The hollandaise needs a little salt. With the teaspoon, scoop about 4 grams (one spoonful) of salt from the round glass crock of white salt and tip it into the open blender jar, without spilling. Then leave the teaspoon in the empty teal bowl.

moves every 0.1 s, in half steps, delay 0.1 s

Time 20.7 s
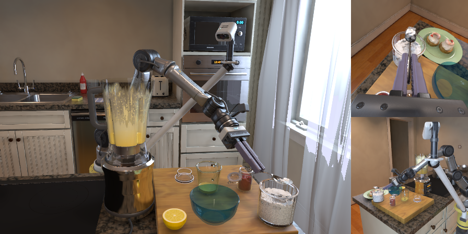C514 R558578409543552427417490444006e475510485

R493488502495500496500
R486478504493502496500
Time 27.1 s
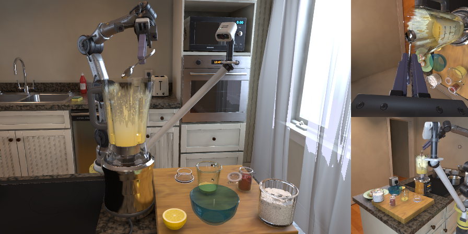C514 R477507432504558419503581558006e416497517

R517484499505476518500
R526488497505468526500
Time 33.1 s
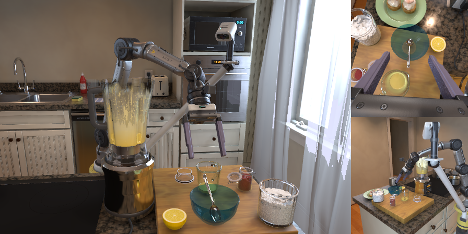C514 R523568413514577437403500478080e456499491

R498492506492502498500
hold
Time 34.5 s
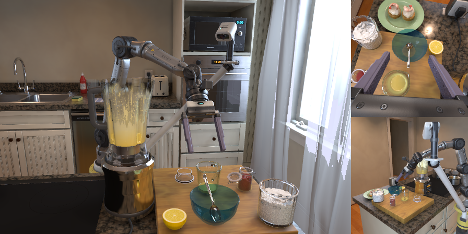C514 R523567414514574435402500478080e455499493

hold
hold
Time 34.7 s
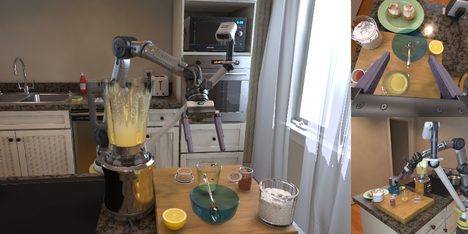C514 R523567414514574435402500478080e455499493

hold
hold
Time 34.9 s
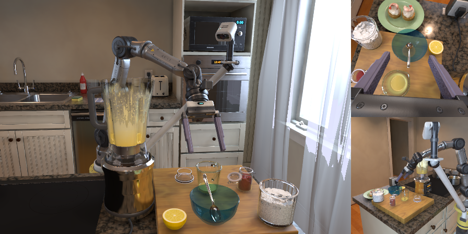C514 R523567414514574435402500478080e455499493

done
